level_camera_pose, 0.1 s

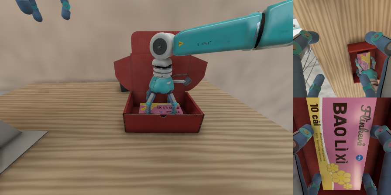R 51 230 352, -1 100 1, -72 0 -69, 104, tips 0 -59 124, 57 0 124, 0 58 124, -60 0 124. L -220 -48 262, 3 100 2, -56 0 83, 91, tips 0 52 123, 52 0 123, 0 -53 123, -52 0 123. Base. Head 0 28. Camera 1066, 0 47 88, 100 0 0
R513558338499600501428500431104t500500500i500500500m500500500r500500500 L445488316503600502444500583091t500500500i500500500m500500500r500500500 B500500500 E500500

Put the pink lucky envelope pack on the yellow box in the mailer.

R513558338500600501428500431111t500494500i505500500m500505500r495500500 L448491321504600504459499591078t500496500i488500500m500511500r512500500
